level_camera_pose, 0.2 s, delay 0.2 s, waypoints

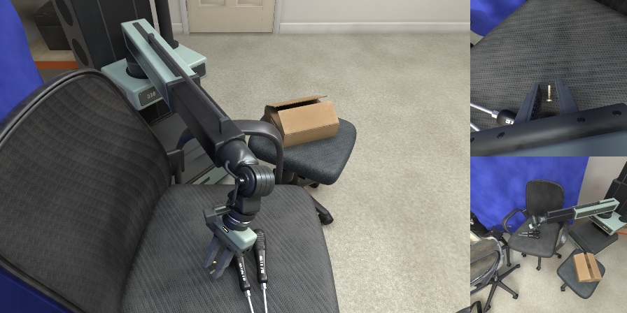R -52 715 323, -36 87 -33, -68 0 73, 26. Camera 1251, 0 72 70, 100 0 0
R487679331464587467432500573026

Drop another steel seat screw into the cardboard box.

R486681330467590470432500574026
